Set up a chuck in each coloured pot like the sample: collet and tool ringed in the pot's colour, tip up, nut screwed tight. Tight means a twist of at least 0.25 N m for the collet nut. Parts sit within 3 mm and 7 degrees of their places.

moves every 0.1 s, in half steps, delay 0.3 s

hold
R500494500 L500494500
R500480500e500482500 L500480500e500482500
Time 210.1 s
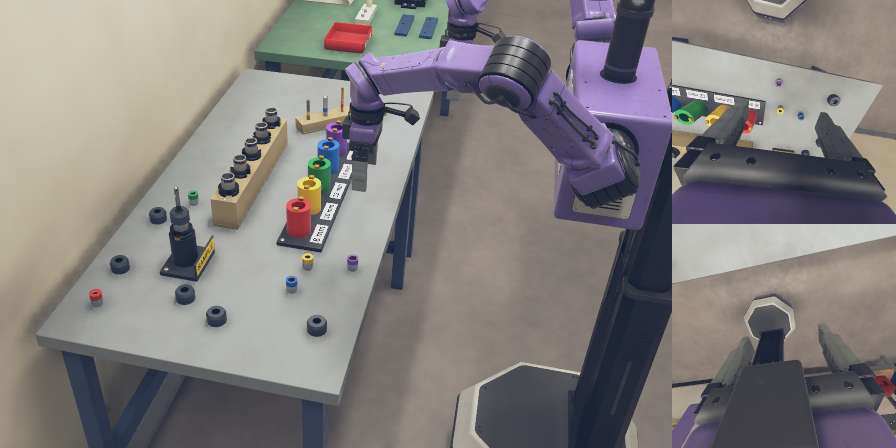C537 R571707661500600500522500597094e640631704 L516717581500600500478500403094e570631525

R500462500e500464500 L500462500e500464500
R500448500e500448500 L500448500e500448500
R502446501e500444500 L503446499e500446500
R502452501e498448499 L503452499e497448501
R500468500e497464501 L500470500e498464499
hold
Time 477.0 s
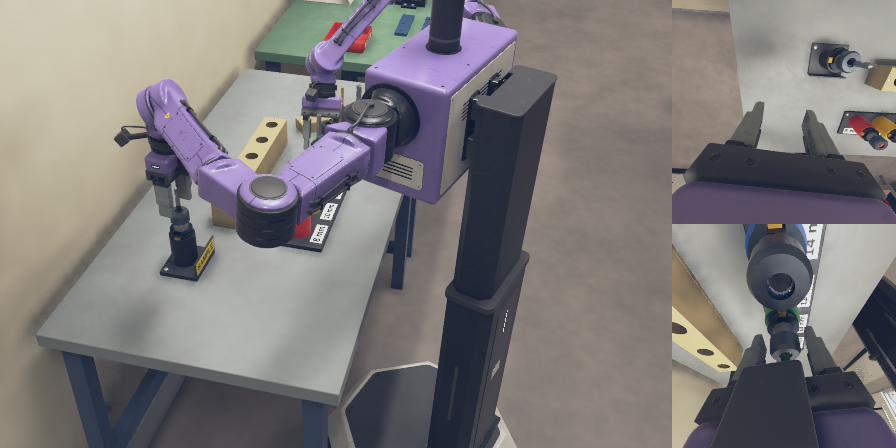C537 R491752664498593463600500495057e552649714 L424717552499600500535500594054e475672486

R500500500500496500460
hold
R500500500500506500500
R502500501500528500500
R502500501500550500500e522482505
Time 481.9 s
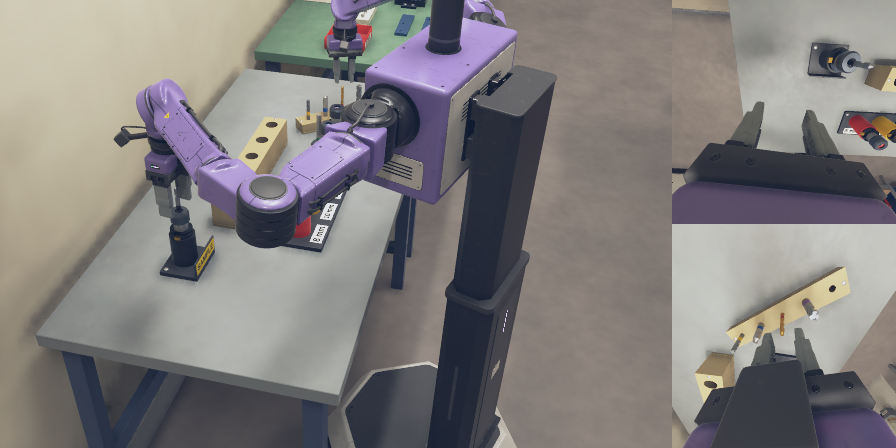C537 R506750758500600500599500516031e573658722 L424718552499600500535500594054e475672486

R495582496
R496590499500500500490
R500578500
R500556500
R502532501
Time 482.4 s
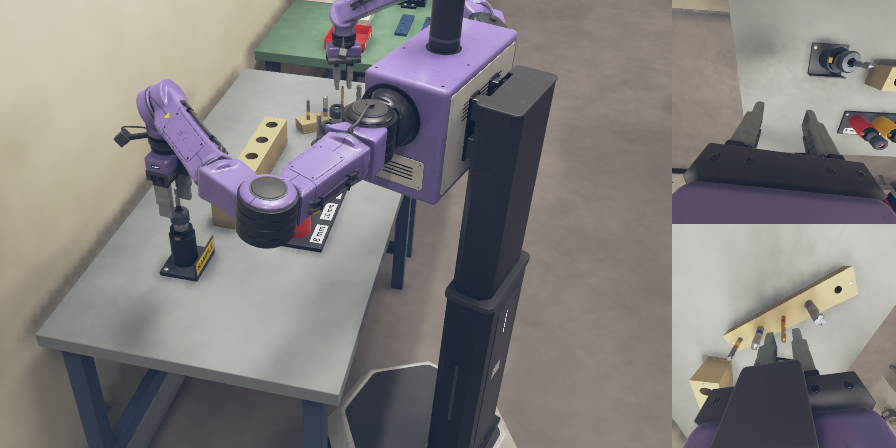C537 R505757757500600499599500516025e570662722 L424717552499600500535500594054e475672486

R500516500
R502508501502500501500
hold
hold
R500498500500500500478
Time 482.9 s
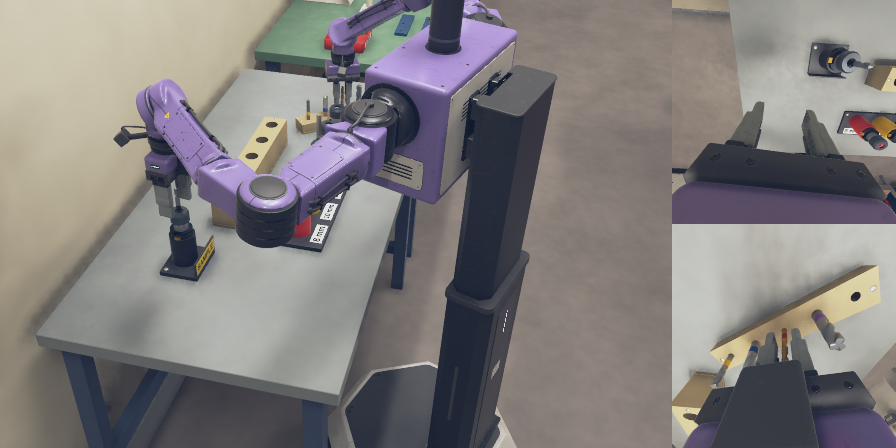C537 R505769757500600499599500516022e565667722 L424717552499600500535500594054e475672486

R500498500
hold
hold
hold
hold
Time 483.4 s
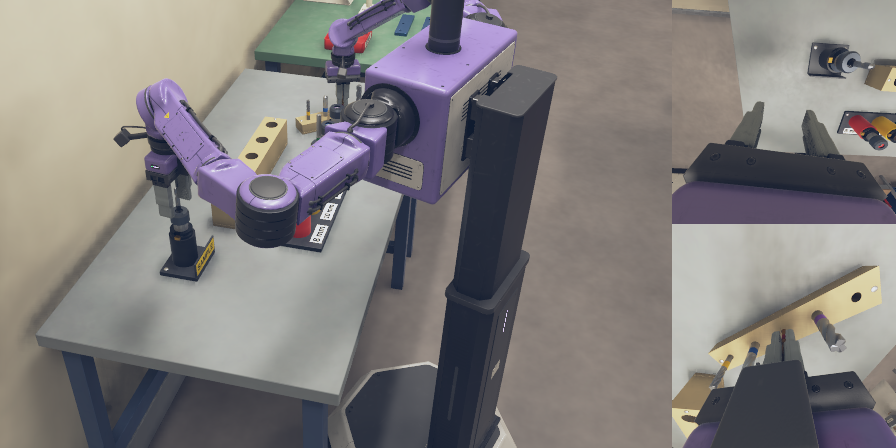C537 R505769757500600500599500516007e565667722 L424718552499600500535500594054e475672486

R500472500500498500500e514490502
R500442500500494500500e527474502
R500408500500490500500e537462503
R500396494500488500500
R494398467500486500500
R488406436500484500500
R484418409499484497500
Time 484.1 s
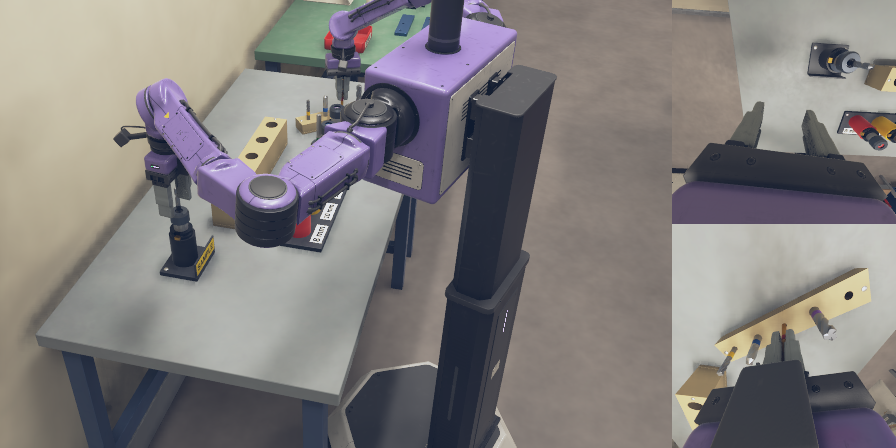C537 R505762757500600500598500518008e569664723 L424718552499600500535500594054e475671486

R484426397499484497500e528460492
R483434392499484497500
R482438390498484499500
R482442390498484499500
R482444388498484499500e497466489
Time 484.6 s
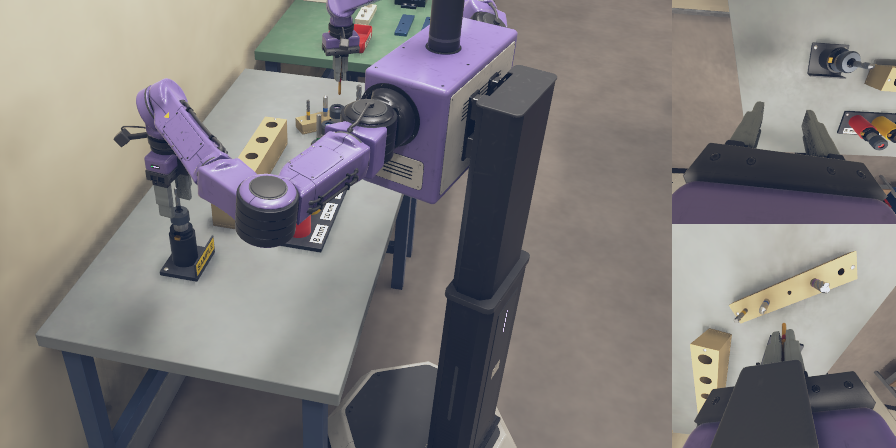C537 R503742745500600501596500529008e576654721 L424718552499600500535500594054e475671486

R480446387498484499500e491466487
R481448385498484499500e486466485
R481450385498484499500e476462482
R480452383500484500500e470460480
R480456383500484500500e465458477
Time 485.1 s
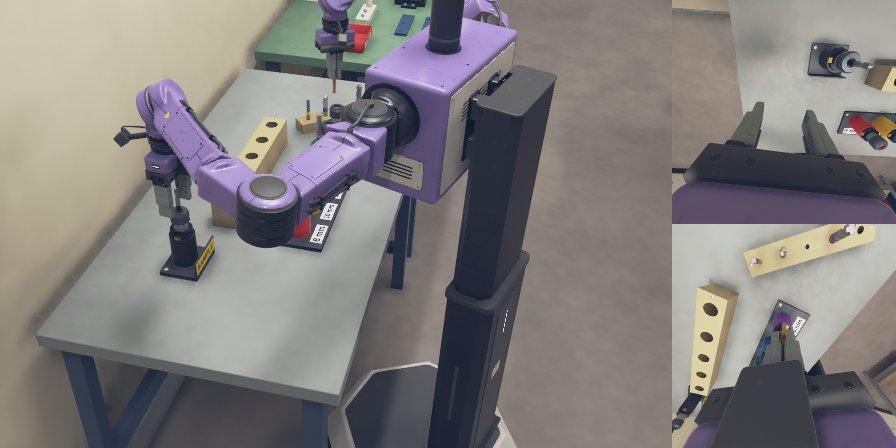C537 R499730722500600500592500540008e578646719 L424717552499600500535500594054e475671486

R480458383500484500500e460460473
R480460383498484499500e457460470
R480460383498484499500e454460467
R480464381498484499500e449462463
R480468381498484499500e445464460
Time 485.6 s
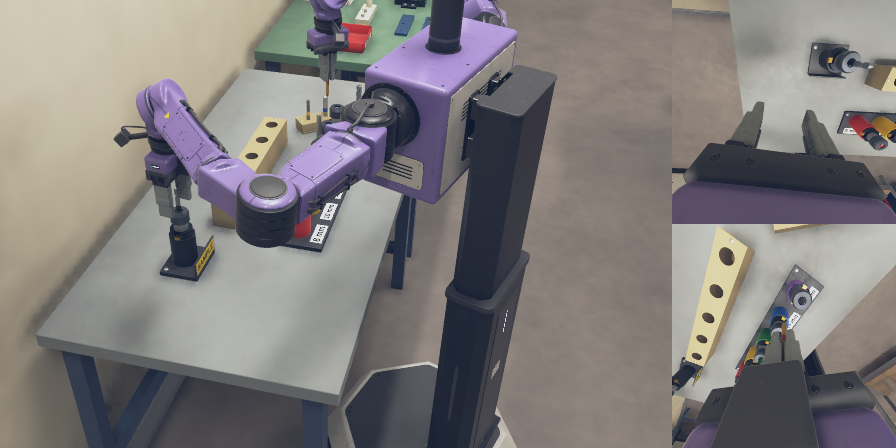C537 R495720697500600501586500550008e572637715 L424718552499600500535500594054e475671486

R479470378498484499500e442466457
R479474378498484499500e439468452
R479478378500484500500e437472447
R479484378500484500500e435476445
R477488378497484501500e435480440
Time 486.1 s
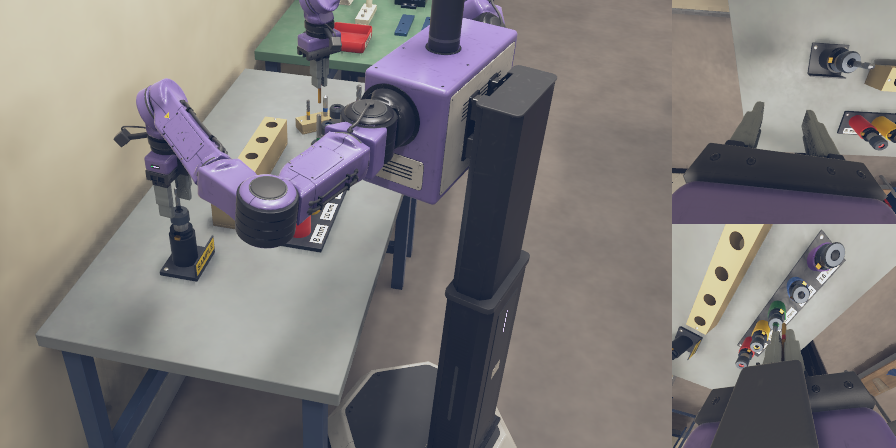C537 R490712672500600501580500560008e561629706 L424717552499600500535500594054e475672486

R478496376497484501500e431486437
R478506376497484501500e430494435
R479518378500484500500e428502430
R479534385497486501500e428512430
R480552394497486501500e427522431
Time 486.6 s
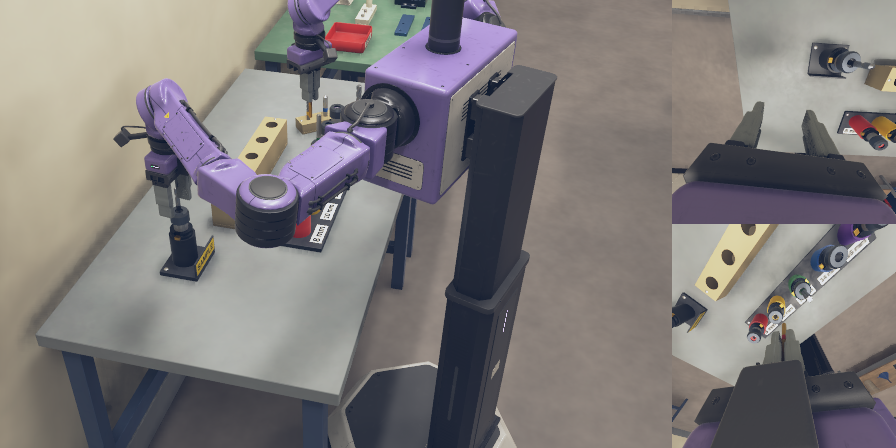C537 R485709646500600501572499569008e547624694 L424717552499600500535500594054e475671486

R483574411497486501500e430534441
R487590433499484502500e434542450
R493586460499486502500
R496570480499490502500
R497542495
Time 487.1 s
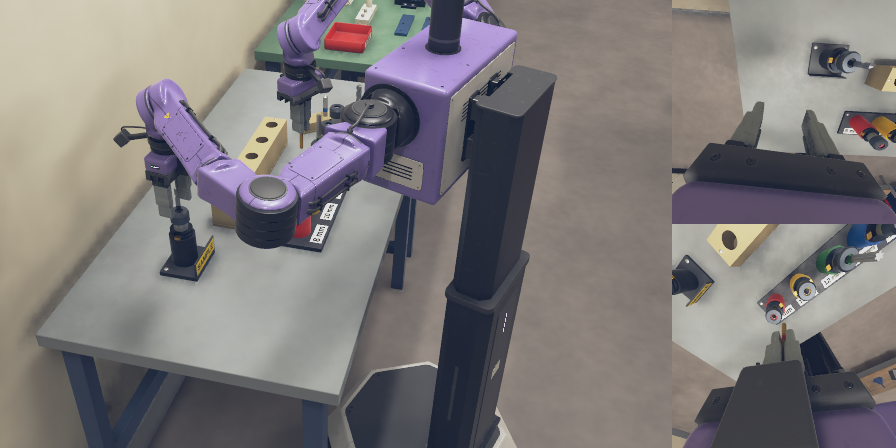C537 R481717622500600501564499577008e531626679 L424718552499600500535500594054e475672486

R500522500
R499506502
hold
hold
R498518499
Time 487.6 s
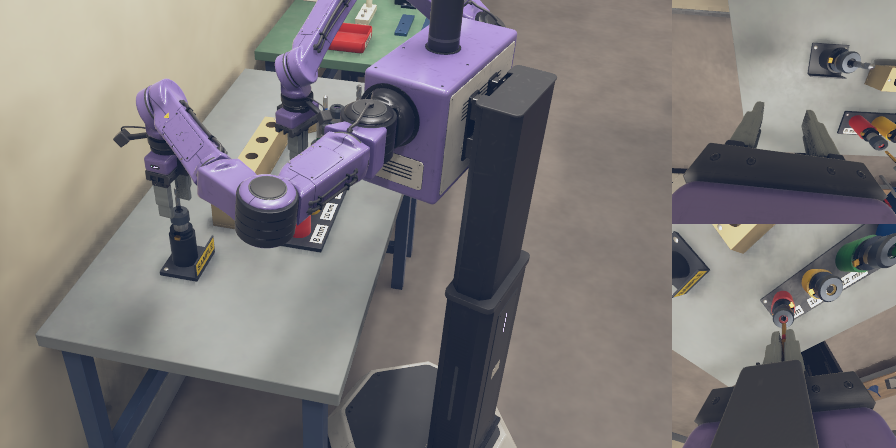C537 R480730617500600500559500581008e524632674 L424718552499600500535500594054e475671486

R497536501
R497552501e480528496
R498552499
R500552500
R500546500
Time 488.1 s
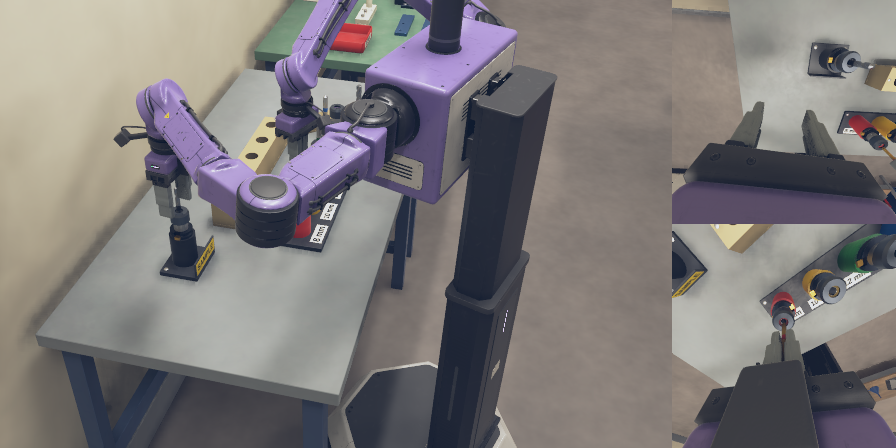C537 R480734617500600501559500581008e523633673 L424717552499600500535500594054e475671486

R502532501
hold
hold
hold
R502502501498498499540
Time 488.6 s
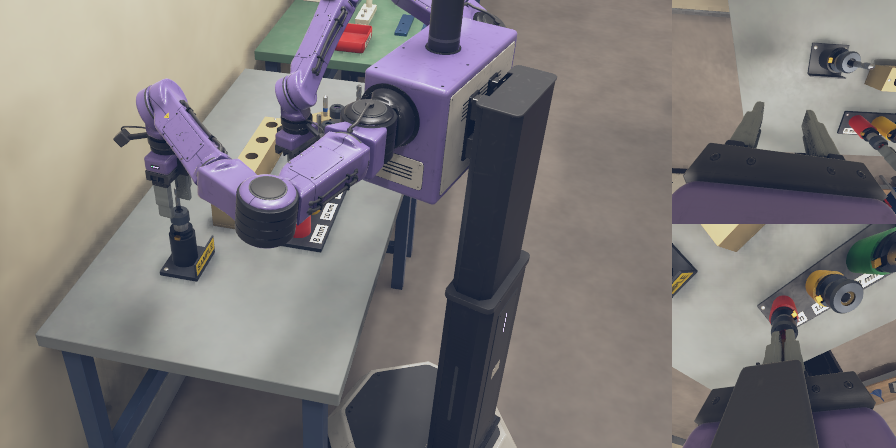C537 R480743617500600500559500581008e519639672 L424718552499600500535500594054e475672486

R502502501498498499540
R500502500500500500540
R500500500500500500511
hold
hold
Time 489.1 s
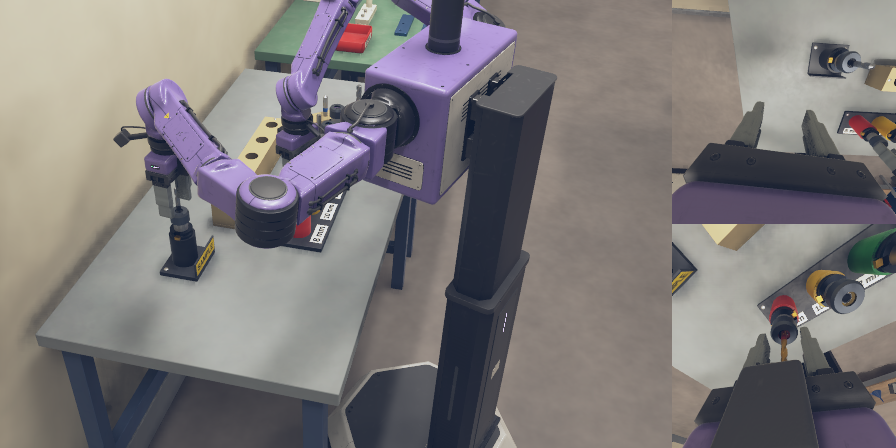C537 R480744617500600500558500581048e519639672 L424718552499600500535500594054e475672486

R499500502495500494500
R499502504490500484500
R499504504481500473500e491554543
R496508505475500465500
R497516503472500462500
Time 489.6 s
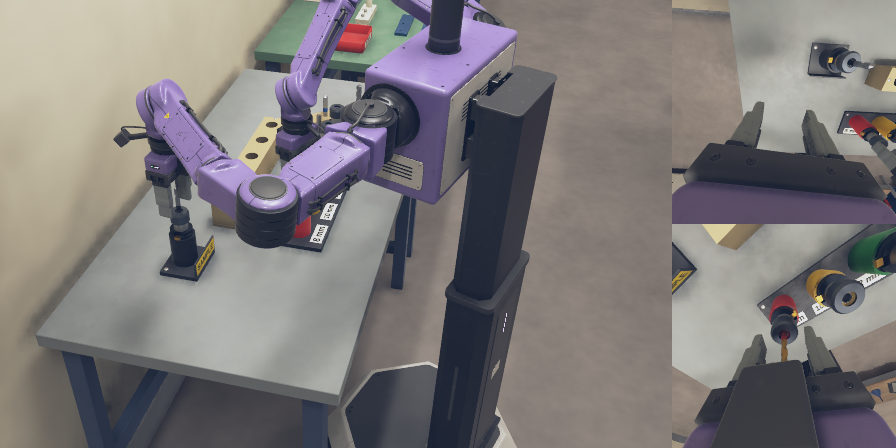C537 R480744617501600499558500581056e519639672 L424718552499600500535500594054e475672486

R497524503474500463500
R497532501480500471500
R500538500e489556507
R500534500495500494500
R500522500
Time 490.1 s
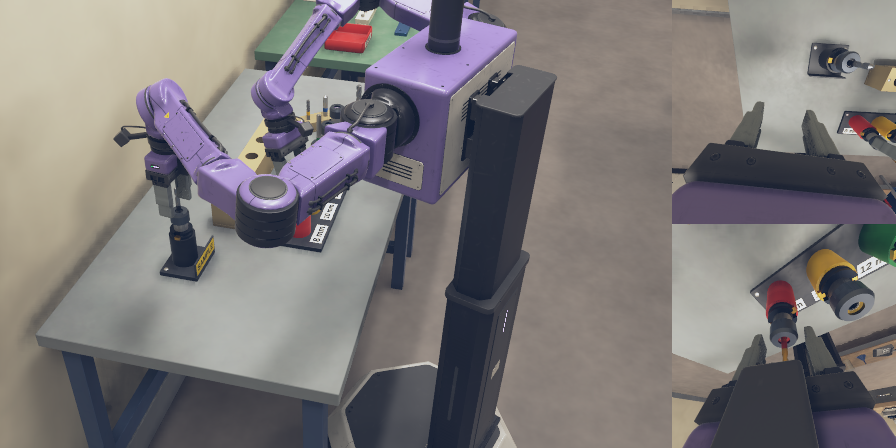C537 R479747618526595481558500581056e517653680 L424717552499600500535500594054e475672486

R499510502500502500460
R500504500500500500460
R500502500500500500460
R500500500500500500490
R502500501500514500490
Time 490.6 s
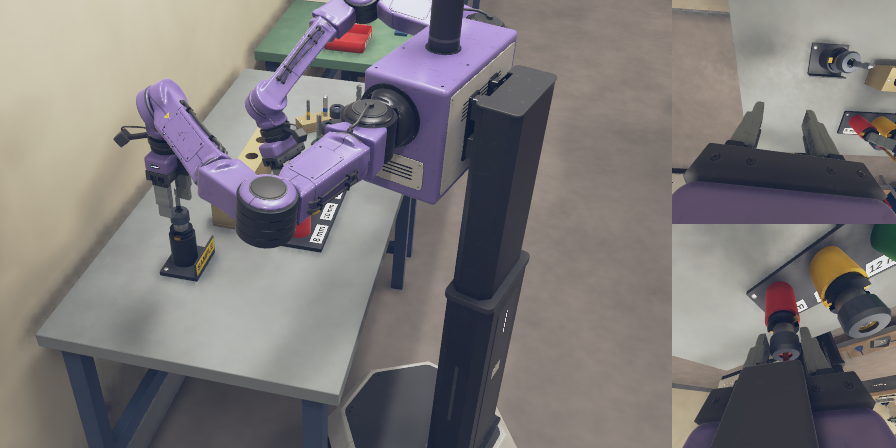C537 R479752617530593478559500581042e515661681 L424717552499600500535500594054e475672486

R502500501500538500490
R502500501500562500500
R503500503500574500500e522470530
R503500503500578500500
R504500501500576500500
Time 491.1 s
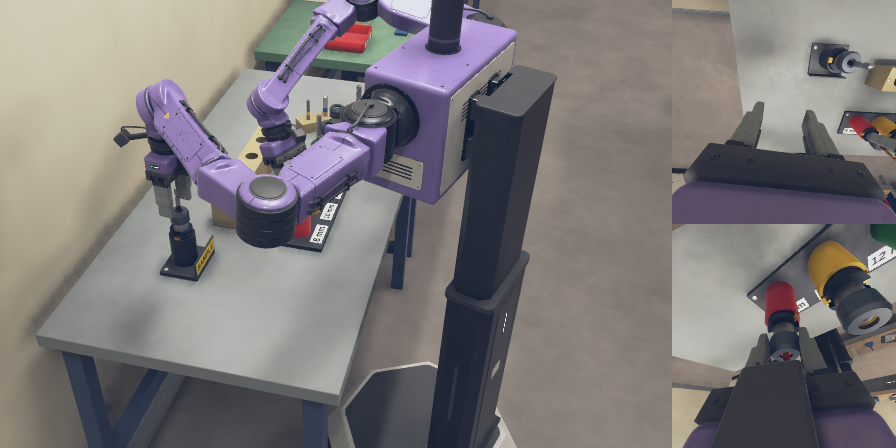C537 R479752618528593475568500573042e516660682 L424718552499600500535500594054e475672486

R504500501501576498500
R504500501501576498500e516446495
R504500501501578498500
R504500501501580498500
R504500501500566500500
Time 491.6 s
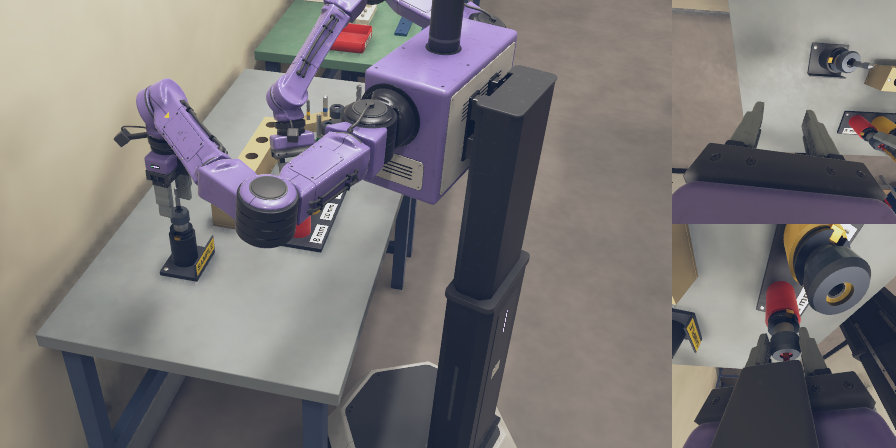C537 R480752618509593463597501526042e520651686 L424717552499600500535500594054e475672486

R503500503501540498500
hold
hold
hold
hold
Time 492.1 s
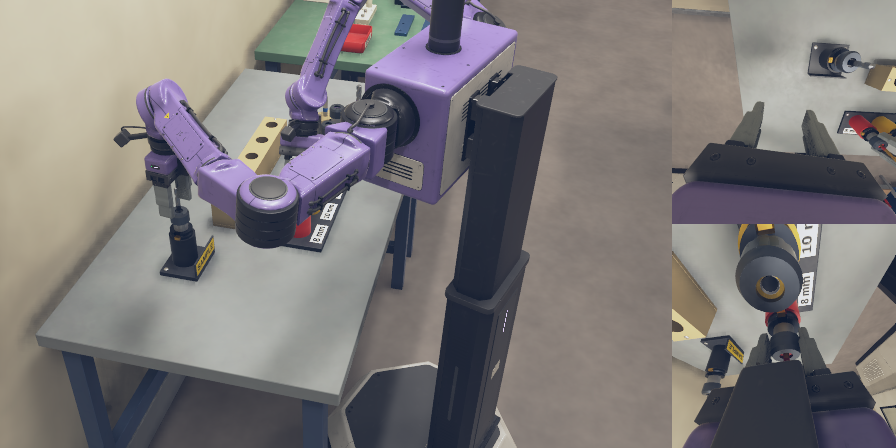C537 R480752618493593463598500481041e522639680 L424718552499600500535500594054e475672486

R501500503500502500515
hold
hold
hold
hold
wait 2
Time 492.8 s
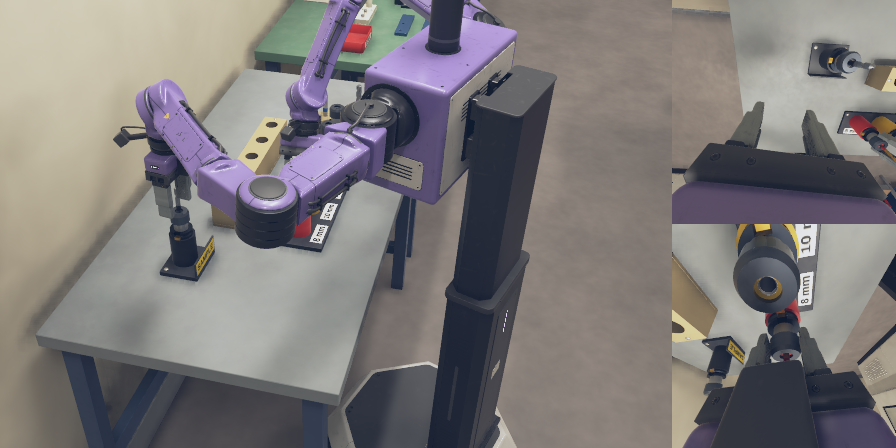C537 R480752618492593463598500480055e522639680 L424718552499600500535500594054e475672486

hold
hold
R500466500e514484509
R500430500e530466518
R498388499e551444524
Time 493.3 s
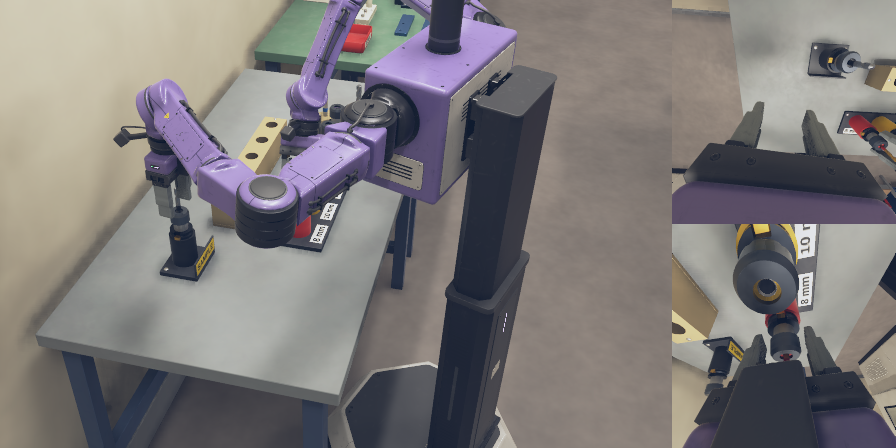C537 R480752618492593463598500480056e522639679 L424718552499600500535500594054e475672486

R503368499e561438525
R501366498e564442522
R505378510501492498500e560460531
R520410563504456499500e560502571
R540442623507416498500e561538607
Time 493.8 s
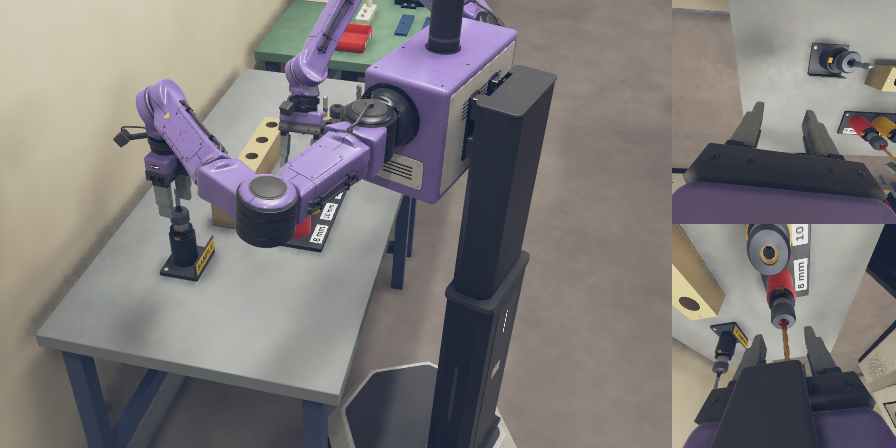C537 R480734618492593463598501479056e530631683 L424718552500600500535500594054e475671486

R551474662509388499500e558560612
R551492668508382500500e548560590
R547506655510384503500e538554566
R542510641510386503503e535544550
R539516631511384505500e531540541
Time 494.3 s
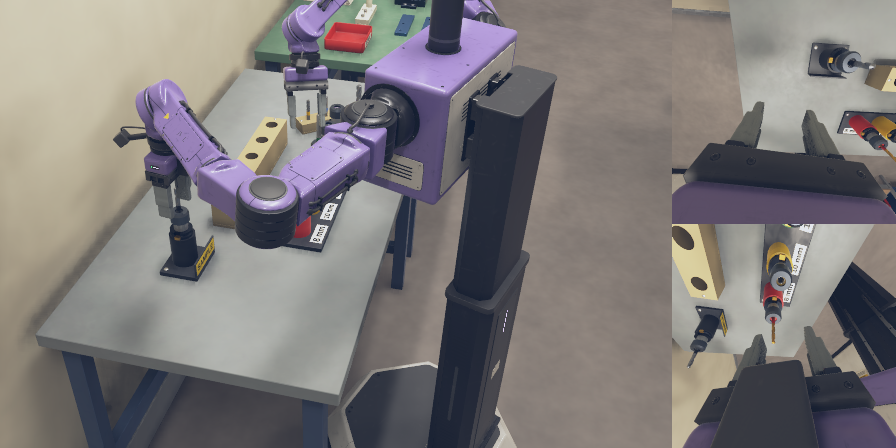C537 R486718637508594467597501525056e543631698 L424717552499600500535500594054e475671486

R537518631508384507495e534538538
R533522630506384506500e540540540
R532522627504386508494e546542539
R529524622504386508500e553546539
R529524618501386509496e565552541
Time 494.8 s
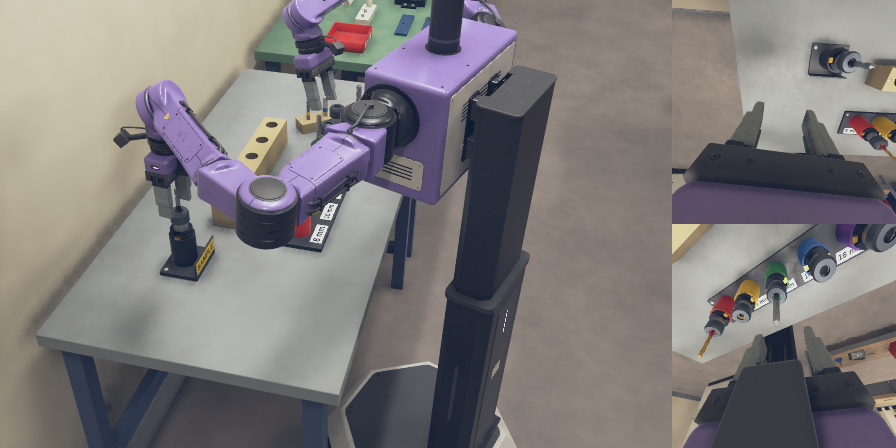C537 R495720666523596487546501589052e552641710 L424718552499600500535500594054e475672486

R527526615501386509500e574560539
R525526615499386510497e583564536
R525528615497386510500e587566529
R525528615496386507500e590562521
R526532613494386506500e588558513
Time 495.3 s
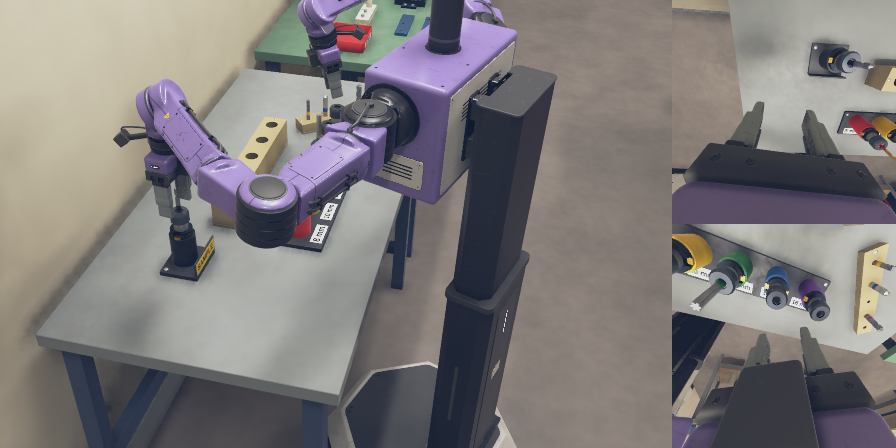C537 R500725692518598506465501594042e564651719 L424718552499600500535500594054e475671486

R524532612494386505496e588550506
R526534613492386504500e577548501
R528536613493386502500
R529538616491386501500
R530542620492386500500
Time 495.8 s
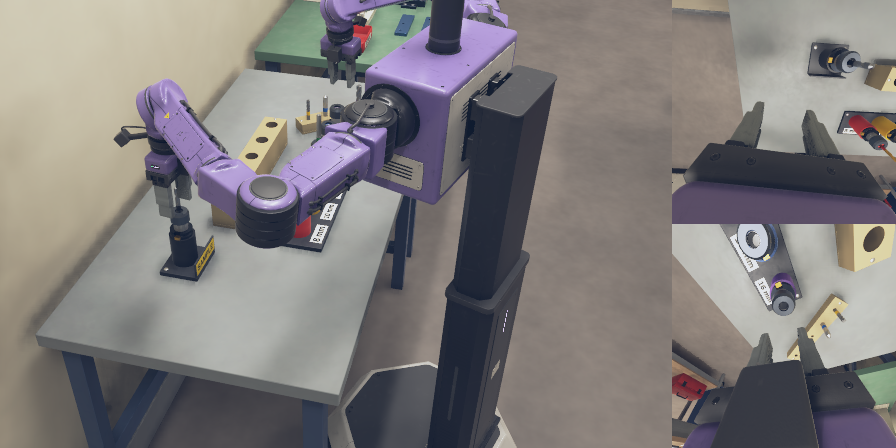C537 R505731716505599511407500536038e583664723 L424718552499600500535500594054e475672486

R533546625492388498500
R533550630492390498500
R535556630493394496500
R533560623493402496500
R528560599497424497500
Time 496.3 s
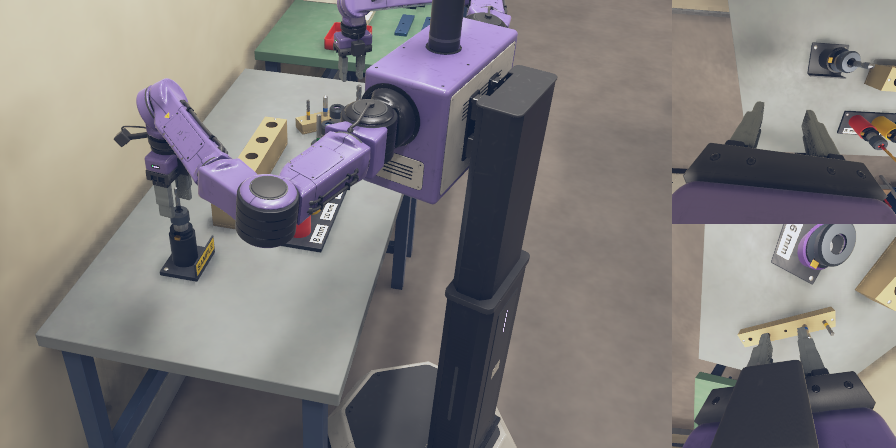C537 R512740741498600505411500455038e594670723 L424717552499600500535500594054e475671486

R521554569499446497500
R510536536501470498500
hold
hold
R502502501
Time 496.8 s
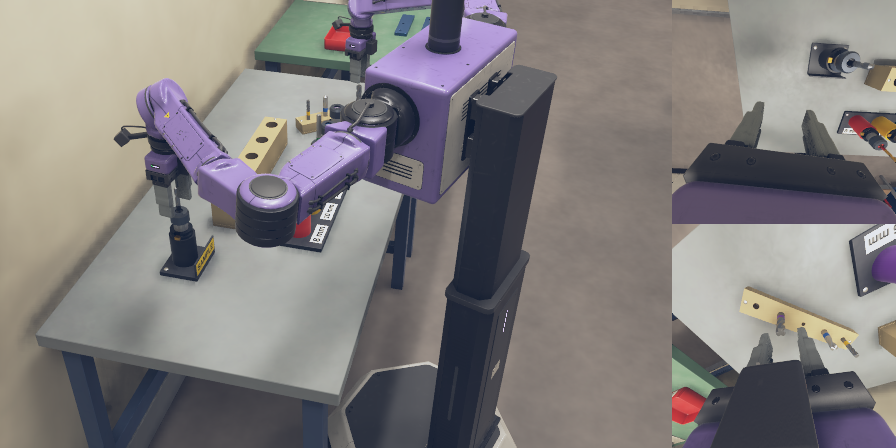C537 R518751763500600499452499412038e589673723 L424717552499600500535500594054e475671486

hold
hold
hold
hold
R496520499500500500503e496514499
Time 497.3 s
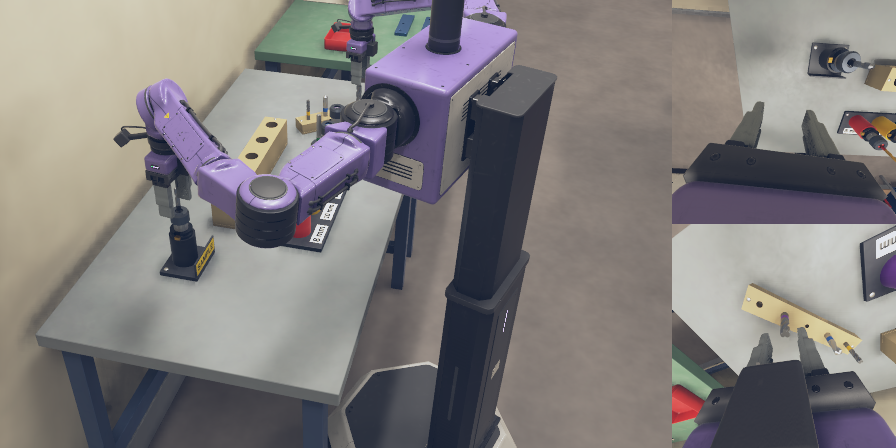C537 R518753764500600500455500411038e588674723 L424718552499600500535500594054e475671486

R494544500500500500494
R496570501
R496578501500500500491
R500568500
R501548498
R500526500
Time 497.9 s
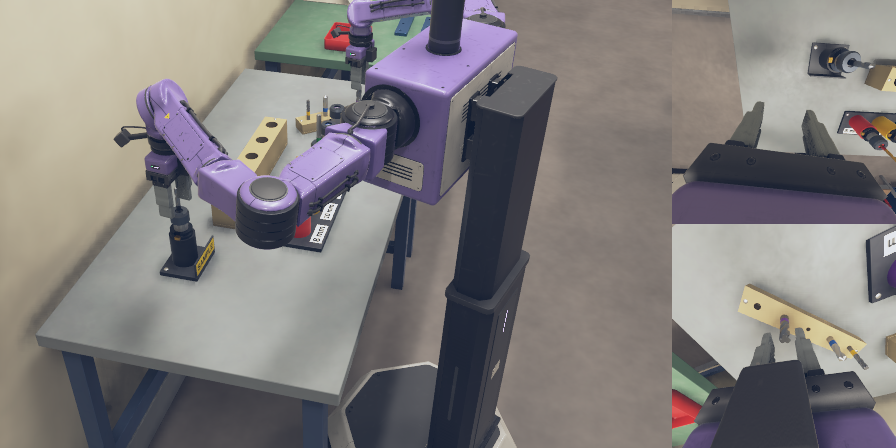C537 R517759764500600500455500411032e586677724 L424717552499600500535500594054e475672486

R500514500
R500506500
hold
hold
R500500500500500500469
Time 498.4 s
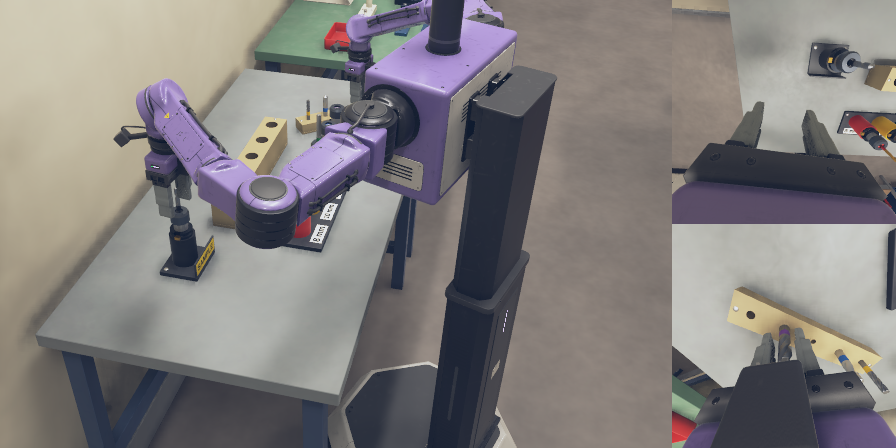C537 R517769764501600500455500411031e582680723 L424717552499600500535500594054e475672486

hold
hold
hold
R500496500502498501500
R500470500502492501500
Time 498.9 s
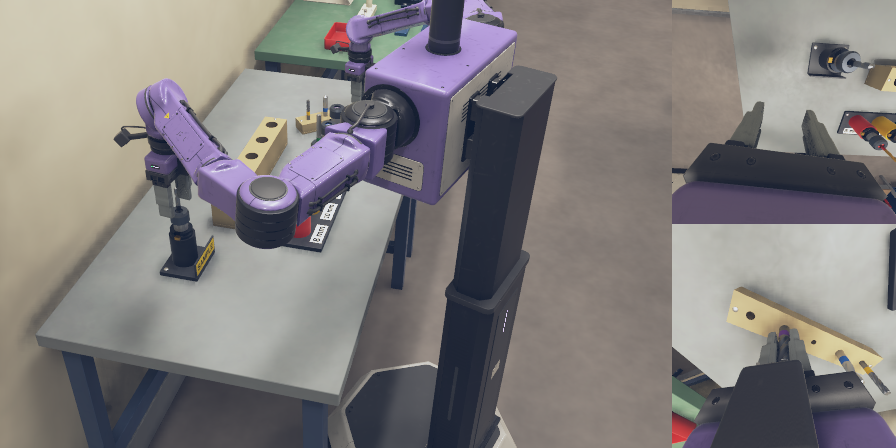C537 R517769764500600500455500411015e582680723 L424717552499600500535500594054e475672486

R500438500500486500500
R500402500500476500500
R500386494500470500500
R490386464500464500500
R481398431498462499500
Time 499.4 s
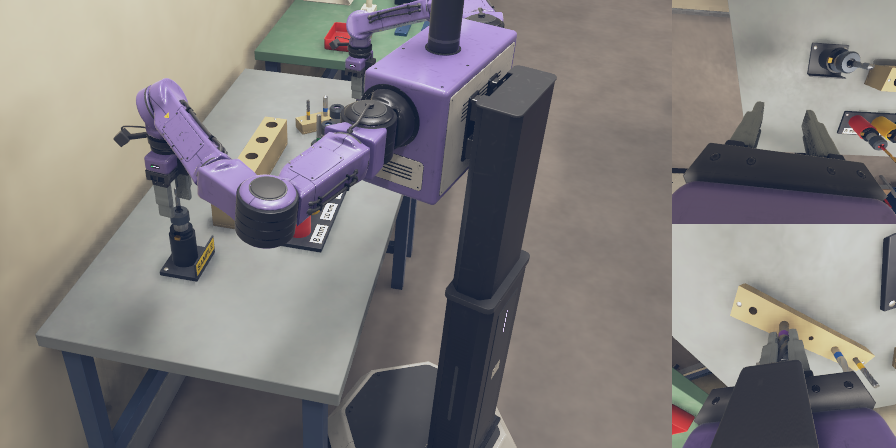C537 R517764764500600500459500409016e584679724 L424718552499600500535500594054e475672486

R474416402498462499500e528484498
R469428390498462499500e519490500
R469440384500462500500
R468448381500462500500
R468456379498462499500
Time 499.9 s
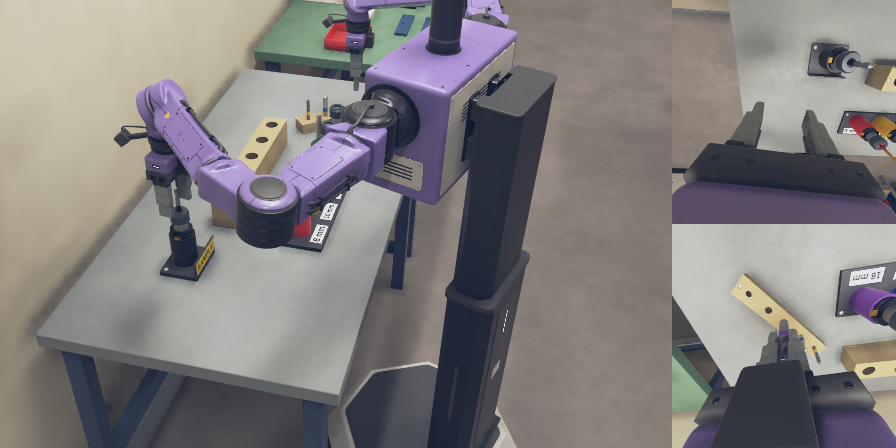C537 R514742752500600500484500401016e591672723 L424718552499600500535500594054e475672486

R467460377498462499500
R467466375498462499500
R466472379498462499500
R473484398498468499500
R480496423500476500500e468502503
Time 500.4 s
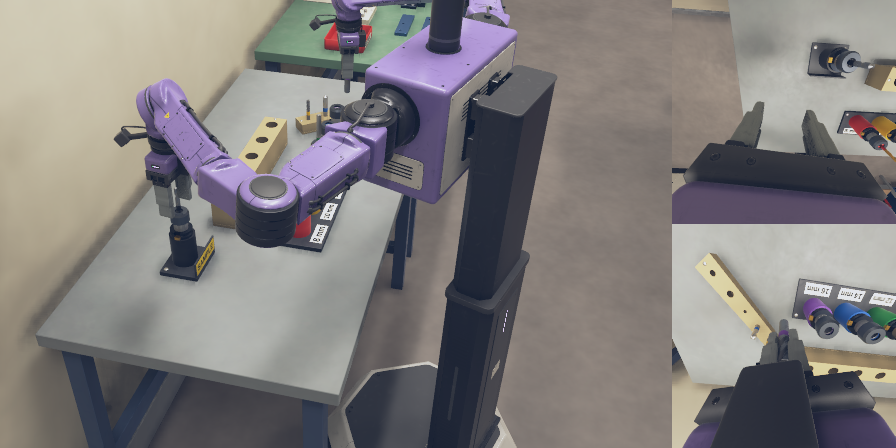C537 R507732727500600500512500401016e592670723 L424718552499600500535500594054e475671486

R489504455500486500500
R494504477
hold
hold
hold
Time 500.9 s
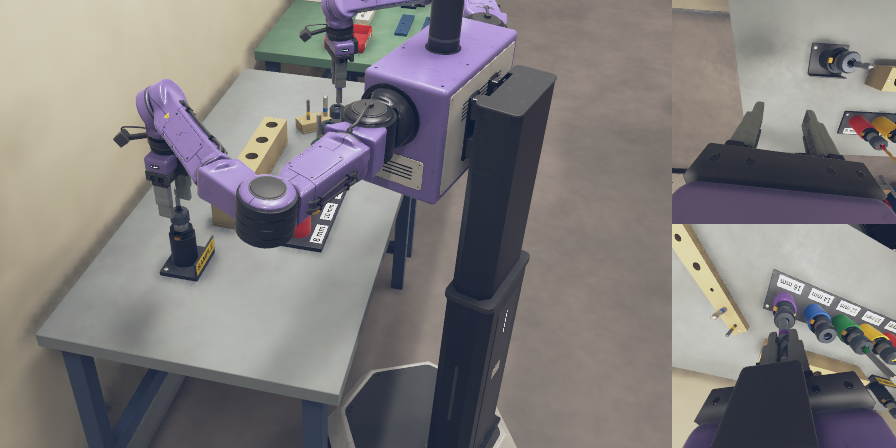C537 R502730709500600500531500405016e585669724 L424718552499600500535500594054e475671486

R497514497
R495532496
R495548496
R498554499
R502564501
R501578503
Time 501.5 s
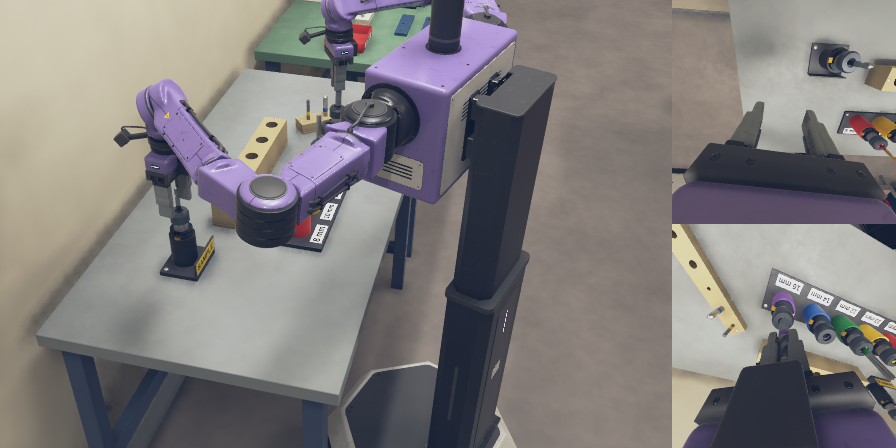C537 R502732709500600500531500405016e584669724 L424717552499600500535500594054e475671486

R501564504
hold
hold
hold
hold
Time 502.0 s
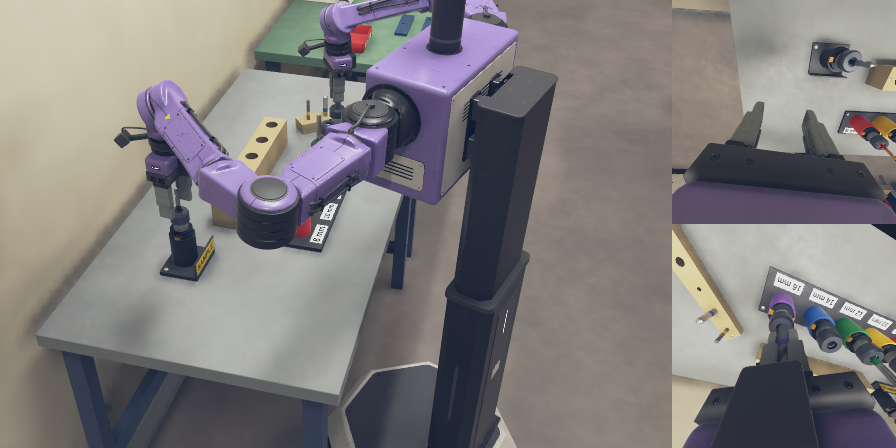C537 R501740708500600500531500405016e583672724 L425718552499600500535500594054e475671486

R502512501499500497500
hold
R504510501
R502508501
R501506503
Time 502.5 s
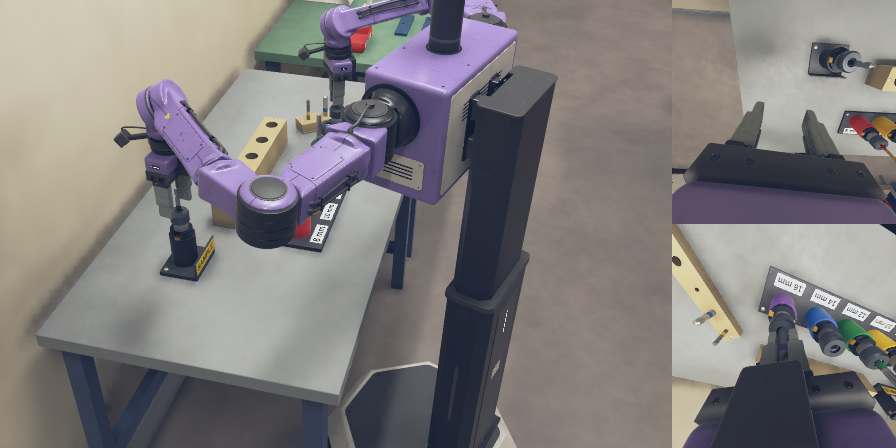C537 R501742708499600500531500405016e583672724 L424718552499600500535500594054e475671486

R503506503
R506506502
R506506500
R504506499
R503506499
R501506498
